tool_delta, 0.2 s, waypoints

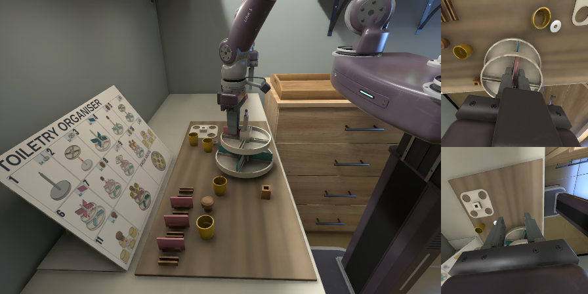R 82 240 834, 0 100 0, 100 0 -4, 42. L 34 310 615, 0 100 0, 33 0 94, 15. Base. Camera 449, -1 52 85, 100 2 0

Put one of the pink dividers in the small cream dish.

R500500500 L500500500500500500507 B500500500
